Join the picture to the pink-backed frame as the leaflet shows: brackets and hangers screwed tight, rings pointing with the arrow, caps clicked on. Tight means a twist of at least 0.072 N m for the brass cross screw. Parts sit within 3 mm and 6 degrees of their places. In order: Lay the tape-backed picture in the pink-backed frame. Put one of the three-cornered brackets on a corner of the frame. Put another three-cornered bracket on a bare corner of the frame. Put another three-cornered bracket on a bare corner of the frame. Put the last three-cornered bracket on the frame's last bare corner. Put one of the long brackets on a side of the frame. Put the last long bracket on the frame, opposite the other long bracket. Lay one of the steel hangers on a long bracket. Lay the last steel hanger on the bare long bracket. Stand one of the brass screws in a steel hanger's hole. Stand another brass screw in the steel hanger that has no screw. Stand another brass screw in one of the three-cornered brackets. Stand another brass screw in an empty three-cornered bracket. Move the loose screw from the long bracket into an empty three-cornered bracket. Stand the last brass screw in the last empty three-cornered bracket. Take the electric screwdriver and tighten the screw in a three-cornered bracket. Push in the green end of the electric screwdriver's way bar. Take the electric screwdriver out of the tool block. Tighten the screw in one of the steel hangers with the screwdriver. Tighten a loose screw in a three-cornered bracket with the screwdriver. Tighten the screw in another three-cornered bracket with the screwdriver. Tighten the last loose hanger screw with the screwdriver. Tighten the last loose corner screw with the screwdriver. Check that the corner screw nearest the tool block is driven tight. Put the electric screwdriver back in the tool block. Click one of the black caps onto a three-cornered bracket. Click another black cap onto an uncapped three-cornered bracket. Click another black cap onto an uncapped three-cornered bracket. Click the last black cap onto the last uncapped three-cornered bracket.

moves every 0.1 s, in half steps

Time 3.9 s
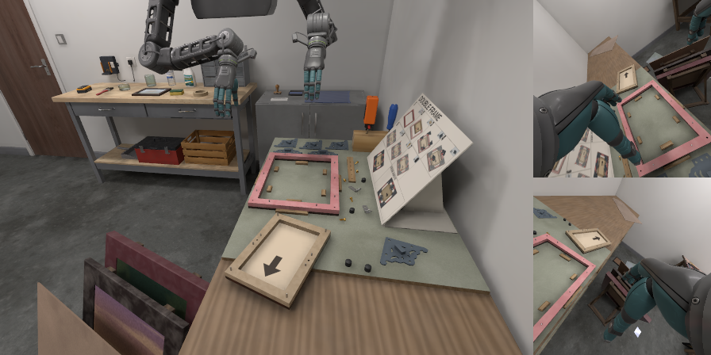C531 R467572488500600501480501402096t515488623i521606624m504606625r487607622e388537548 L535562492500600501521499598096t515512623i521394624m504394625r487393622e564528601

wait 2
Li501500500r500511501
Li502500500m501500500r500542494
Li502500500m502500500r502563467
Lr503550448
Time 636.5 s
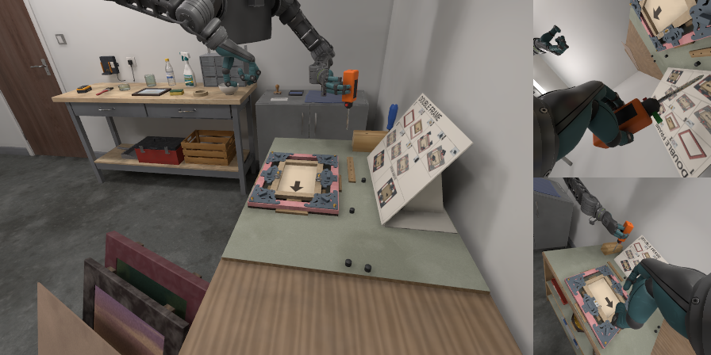C531 R484549458500600501595500530016t517525607i517569608m507543574r490540566e384475483 L575564507580500439561501580036t515482624i524431626m506431625r490457555e569553643

L499500502501500498500 B521457581
B517459577
B513461573
B510463567
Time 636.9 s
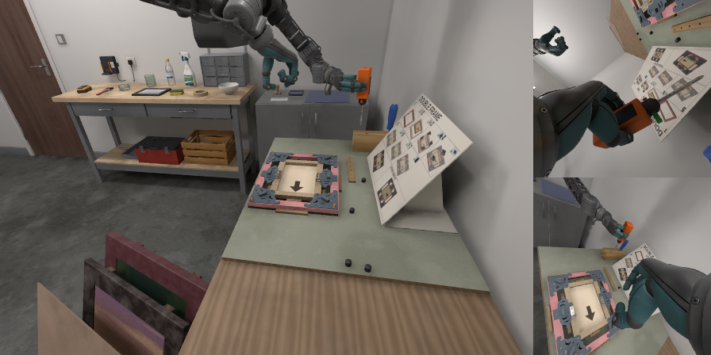C531 R510549446500600501586500550016t517525607i517569608m507543574r490540566e407475448 L588564514591500459541500591036t515482624i524431626m506431625r490457555e552552646

B508467561
L503498499 B505471553
B503476546
B502481537
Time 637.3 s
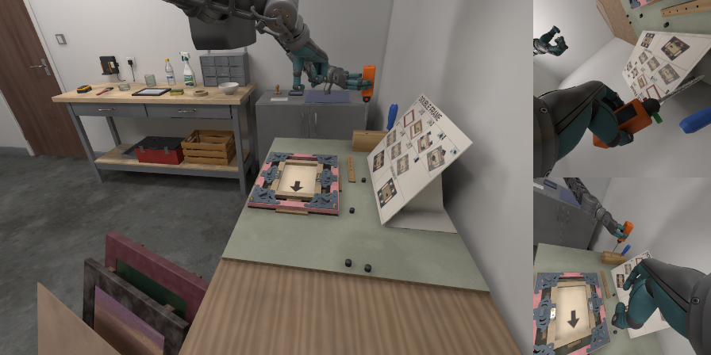C531 R528549443500600501577500563016t517525607i517569608m507543574r490540566e426475428 L594564522596500474526500596036t515482624i524431626m506431625r490457555e538552646

B501485529
B500490519
B500495510
hold
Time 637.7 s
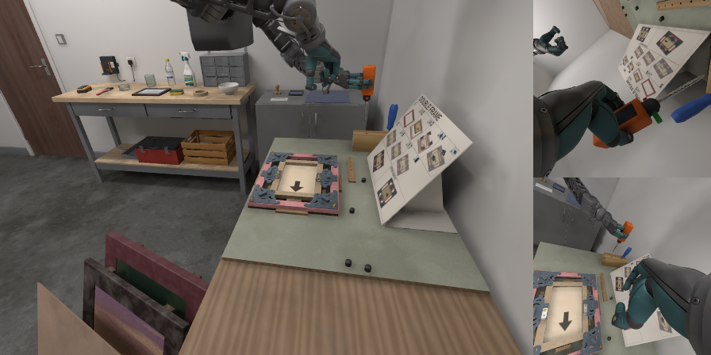C531 R534549442500600500573500568016t517525607i517569608m507543574r490540566e434475421 L595564526598500480520500598036t515482624i524431626m506431625r490457555e531552646

hold
L500498500
hold
hold
hold
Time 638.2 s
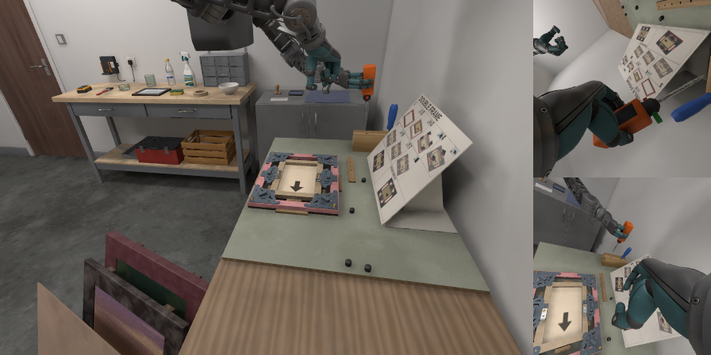C531 R535549443500600501573500568016t517525607i517569608m507543574r490540566e434475421 L595564526598500480520500598036t515482624i524431626m506431625r490457555e532552646

L507508497499500502500t503464489i497518494
L515518496499500504500
L522528493499500504500
L524532492498500506500
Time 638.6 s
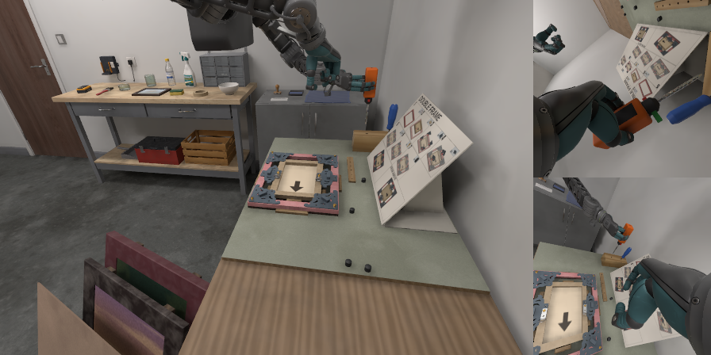C531 R535549442500600501573500568016t517525607i517569608m507543574r490540566e434475421 L598568525598502480520501598036t516482624i523431626m506431625r490457555e531553644

L520534492
L515530496499500504500
L508524498
L504516501
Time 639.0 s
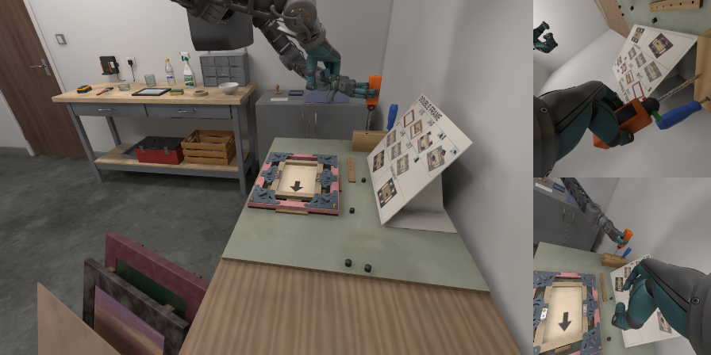C531 R535549442500600501573500568016t517525607i517569608m507543574r490540566e434475421 L601574524598505480520503598036t516482624i523431626m506431625r490457555e530556641

hold
hold
hold
Lt501464489
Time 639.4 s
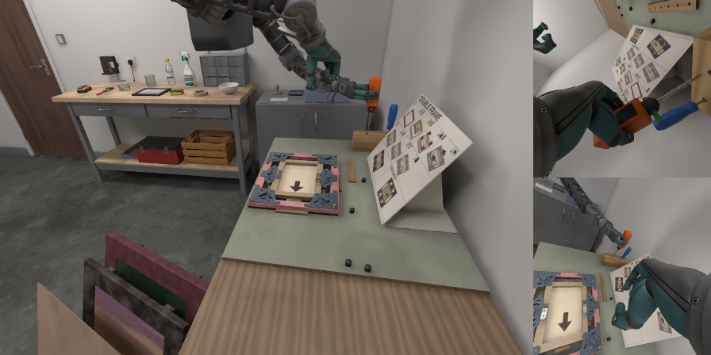C531 R535549442500600501573500568016t517525607i517569608m507543574r490540566e434475421 L601575524598505480520503598036t516482624i523431626m506431625r490457555e529556641

hold
hold
L500502500503502499500
L500502500506502499500
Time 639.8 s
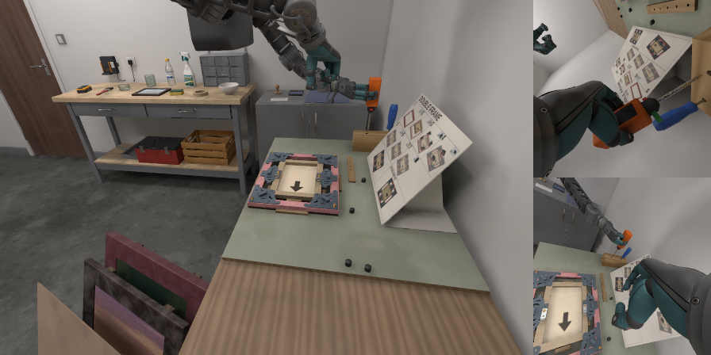C531 R535549442500600501573500568016t517525607i517569608m507543574r490540566e434475421 L601576524598505479521501598036t516482624i523431625m506431625r490457555e529556641

L500502500506504499500
L500502500506504499500
hold
hold
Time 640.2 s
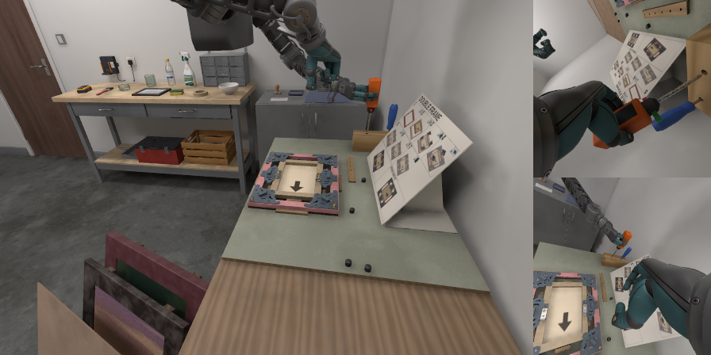C531 R535549442500600501573500568016t517525607i517569608m507543574r490540566e434475421 L601576524597505478523498597036t516482624i523431626m506431625r490457555e531555642

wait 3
L500500500
L500502500
L501504498
L501506498
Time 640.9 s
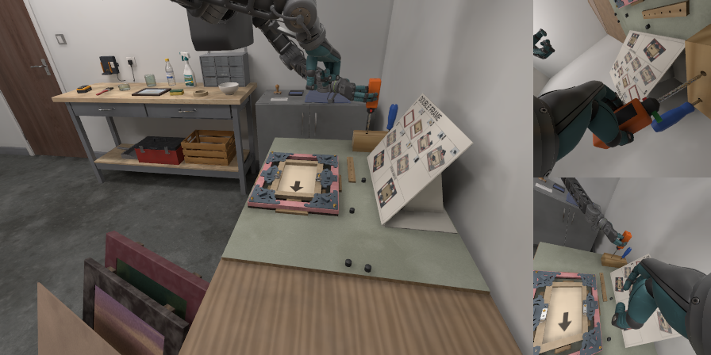C531 R535549442500600501573500568016t517525607i517569608m507543574r490540566e434475421 L601577524597505478523498597036t516482624i523431625m506431625r490457555e530555642

L501508498
L500510500
L500508500
L500508500
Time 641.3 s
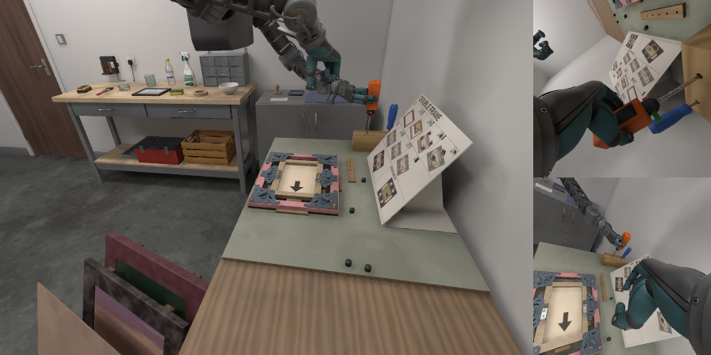C531 R535549442500600501573500568016t517525607i517569608m507543574r490540566e434475421 L601579524597505478523498597036t516482624i523431625m506431625r490457555e529556641

L500508500
L500506500t500464489m500515495
hold
L502500501
L502500501
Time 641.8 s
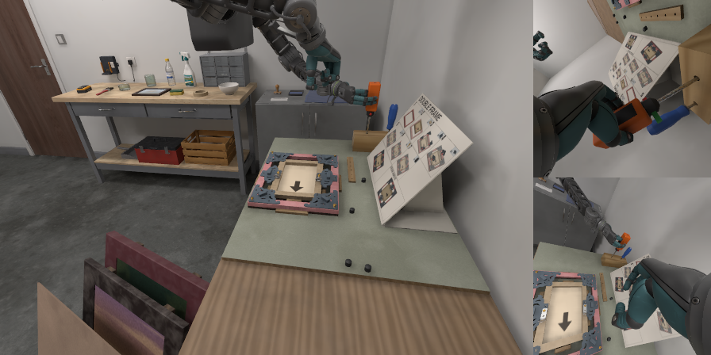C531 R535549442500600501573500568016t517525607i517569608m507543574r490540566e434475421 L601580524597505478523498597036t515482624i523431626m507431625r490457555e528557641

hold
hold
L500506500
L500516500
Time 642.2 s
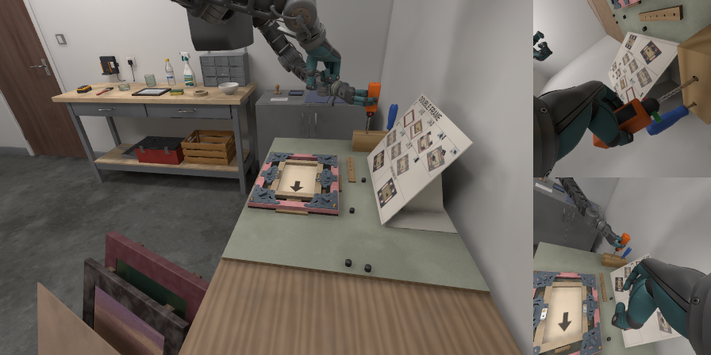C531 R535549442500600501573500568016t517525607i517569608m507543574r490540566e434475421 L601581524597505478522499597036t515482624i523431626m507431625r490457555e528557640

L500524500e493508493
L500528500e491508492
L502530501e491508489
L500530500e491508489
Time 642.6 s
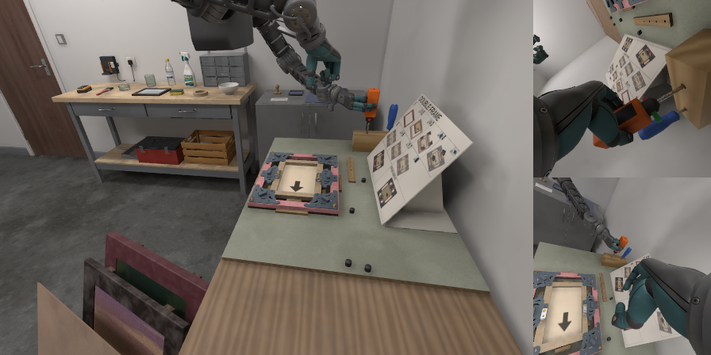C531 R535549442500600501573500568016t517525607i517569608m507543574r490540566e434475421 L601587524597505478522499597036t515482624i523431626m507431625r490457555e526559639

L500526500e494506491
L500520500
L502512501
hold
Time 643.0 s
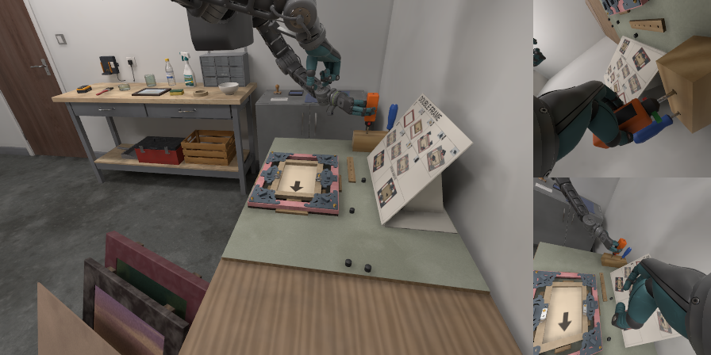C531 R535549442500600501573500568016t517525607i517569608m507543574r490540566e434475421 L601591524597505478522499597036t515482624i523431626m507431625r490457555e525560637

hold
L500498500
hold
L500502500
L502504501
L500506500
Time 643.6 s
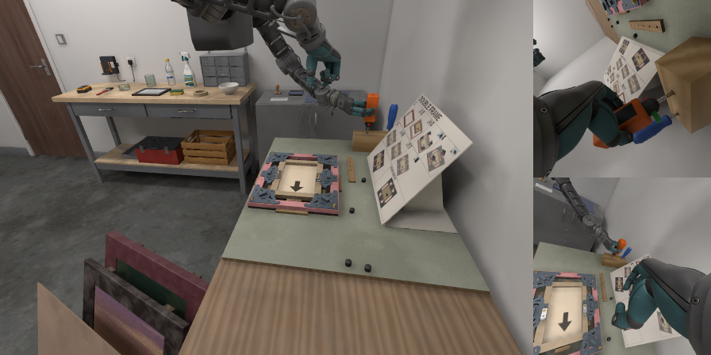C531 R535549442500600501573500568016t517525607i517569608m507543574r490540566e434475421 L601591524597505478522499597036t515482624i523431626m507431625r490457555e525560637

L500508500
L500508500
L500508500
L503508499
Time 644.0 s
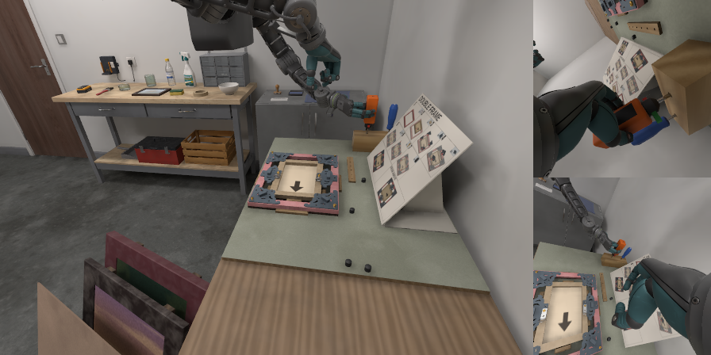C531 R535549442500600501573500568016t517525607i517569608m507543574r490540566e434475421 L601593524597505478522499597036t515482624i523431626m507431625r490457555e525560637

L502508501
L502506501
L499508502
L500498500
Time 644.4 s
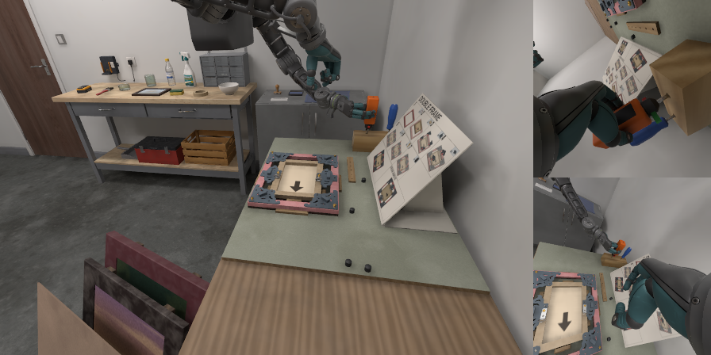C531 R535549442500600501573500568016t517525607i517569608m507543574r490540566e434475421 L601594524597504478522499597036t514482624i523431626m506431625r490457555e525560636

L499498502t503465489m499516494
hold
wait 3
L500500500t501476494i499512497m500511496
Lt500494499i500503499m500503499
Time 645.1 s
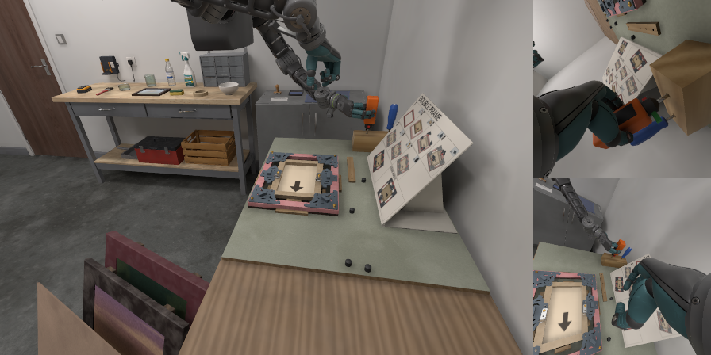C531 R535549442500600501573500568016t517525607i517569608m507543574r490540566e434475421 L601594524597505478522498597036t515482624i523431626m506431625r490457555e525560636

Lt500502500i500498500m500499500
Lt500503500i500496500m500496500
Lt500505500i500493500m500493500r500501501
Lt500516500i500482500m500480500r500502505
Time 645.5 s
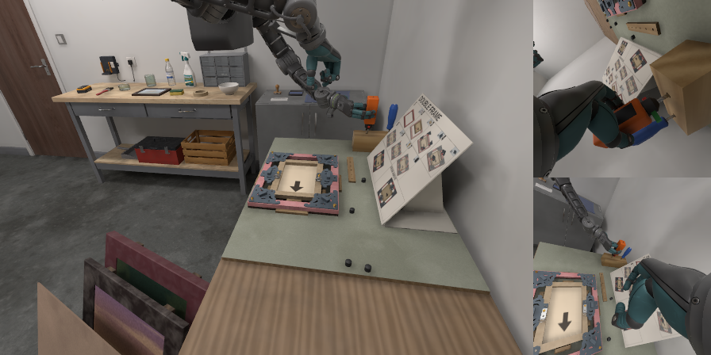C531 R535549442500600501573500568016t517525607i517569608m507543574r490540566e434475421 L601594524597505478522498597048t515487624i523425626m506425625r490457556e525560636

Lt500517500i500479500m500478500r500502508
Lt500512500m500485500r500502507
Lt500504500r500501505
hold
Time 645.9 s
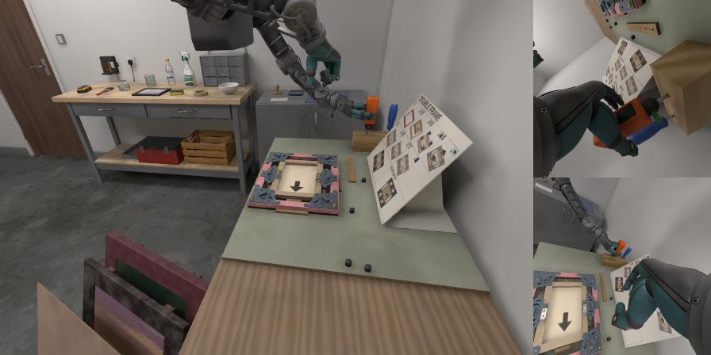C531 R535549442500600501573500568016t517525607i517569608m507543574r490540566e434475421 L601594524597505478522498597081t515502625i523406626m506406625r490460565e525560636

Lt500499500r500500502
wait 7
L500502500
L498510503499498497500
L497520505498498496500
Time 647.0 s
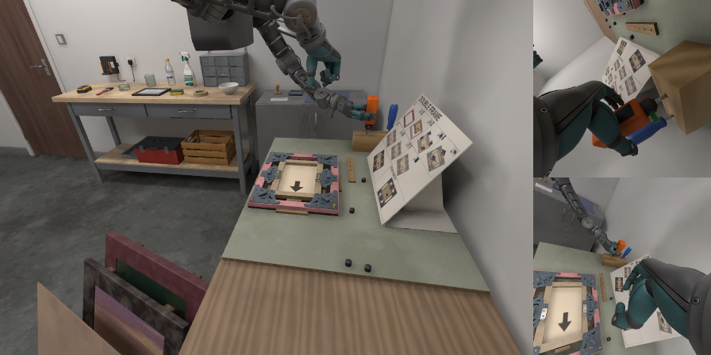C531 R535549442500600501573500568016t517525607i517569608m507543574r490540566e434475421 L601595524598504479522498598080t515501625i523406626m506406625r490460566e525560636

L493528507496498495500
L496532507496498495500
L497536505
L499536502
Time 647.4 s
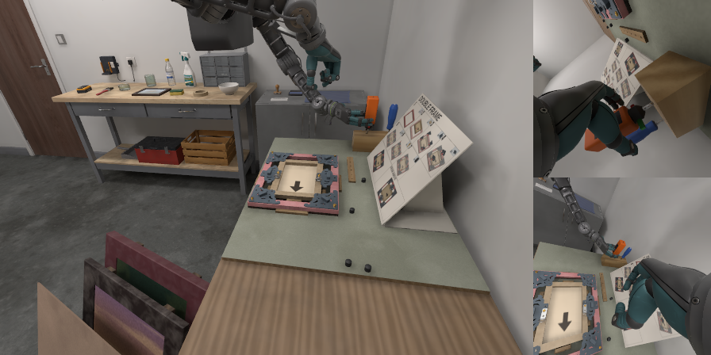C531 R535549442500600501573500568016t517525607i517569608m507543574r490540566e434475421 L600602526598501479521500598080t515501625i523406626m506406625r490460566e526560634

L499534502
L500532500
L500530500
L500522500
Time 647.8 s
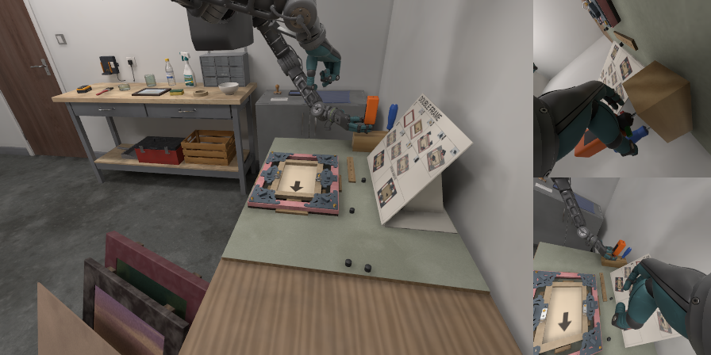C531 R535549442500600500573500568016t517525607i517569608m507543574r490540566e434475421 L600608526598501479521500598080t515501625i523406626m506406625r490460566e527560631

L500512500
hold
hold
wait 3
L499500497
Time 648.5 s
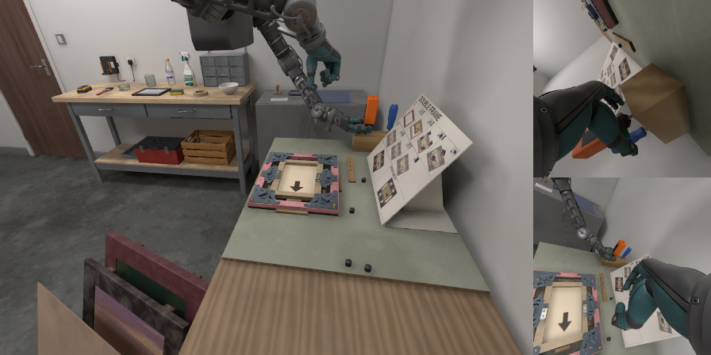C531 R535549442500600501573500568016t517525607i517569608m507543574r490540566e434475421 L600609526598501479521500598080t515501625i523406626m506406625r490460566e527560631

L497500493
L497498491
L497498491
L497500493
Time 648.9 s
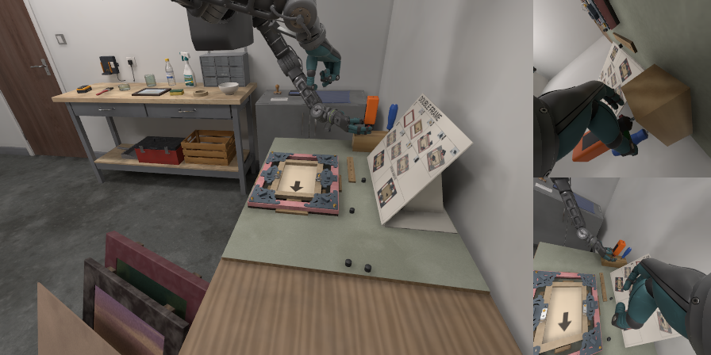C531 R535549442500600501573500568016t517525607i517569608m507543574r490540566e434475421 L599609524598501479521500598080t515501625i523406626m506406625r490460566e526561629

L499500494
L499500494
L497500493
L497500493
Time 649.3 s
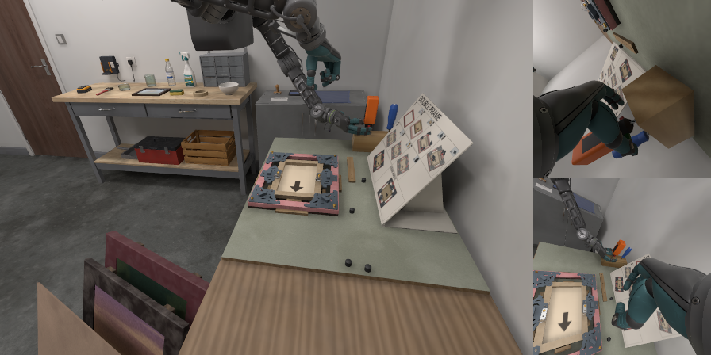C531 R535549442500600501573500568016t517525607i517569608m507543574r490540566e434475421 L599609523598501480520500598080t515501625i523406626m506406625r490460566e526561628

L497500493
L498500492
L498500492t500498500
L498500492
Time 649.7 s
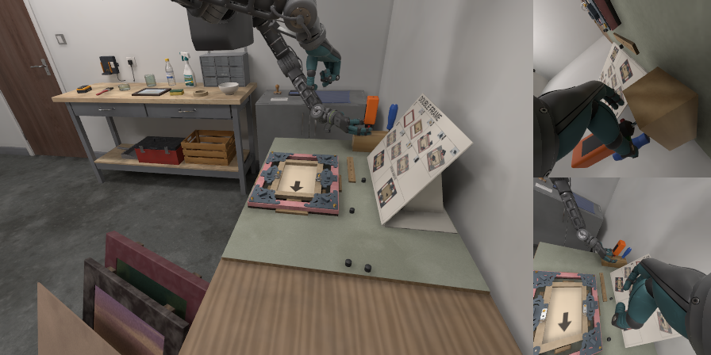C531 R535549443500600501573500568016t517525607i517569608m507543574r490540566e434475421 L599609522598501480520500598083t515504624i523406626m506406625r490460566e526561627

L497500493t501495501
L497498493t501494501
L497500493t501492501
L497500493
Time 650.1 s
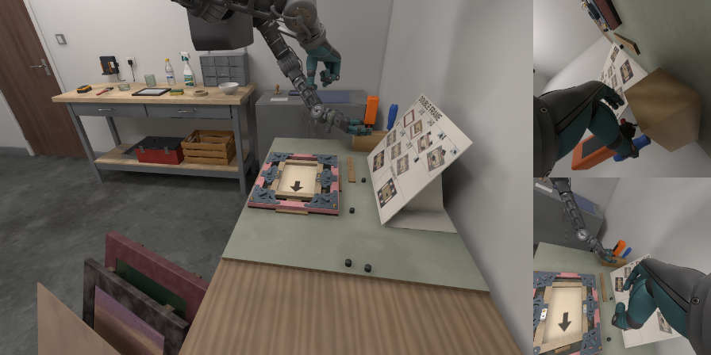C531 R535549443500600501573500568016t517525607i517569608m507543574r490540566e434475421 L598609521598501479521500598081t515502624i523406626m506406625r490460566e526561627

Lt500496500
hold
hold
Ri500500501
Rt501497505i500505508m499500507 Lt499498501
